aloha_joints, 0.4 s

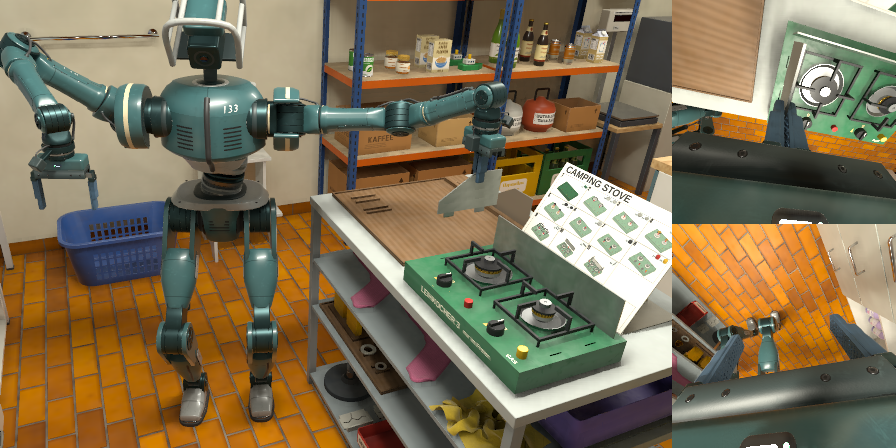R joints -23 131 23 115 -58 71 -144, 389 -304 1036, 0 0 -100, 0 -100 0, 110. L joints 109 78 -76 48 70 -115 76, 346 698 1100, 1 1 -100, 94 34 1, 3. Torso joints 375. Base. Camera 1717 213 1662, -89 8 -45, 7 100 4
[1.904, 1.356, -1.334, 0.834, 1.223, -2.012, 1.326, 0.02, -0.399, 2.278, 0.403, 2.016, -1.006, 1.231, -2.510, 1.00, 0.375, 0.000, 0.000, 0.000]

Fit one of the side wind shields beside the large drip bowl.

[1.784, 1.406, -1.346, 0.891, 1.312, -1.924, 1.353, 0.00, -0.400, 2.279, 0.403, 2.015, -1.006, 1.231, -2.510, 1.00, 0.375, 0.000, 0.000, 0.000]
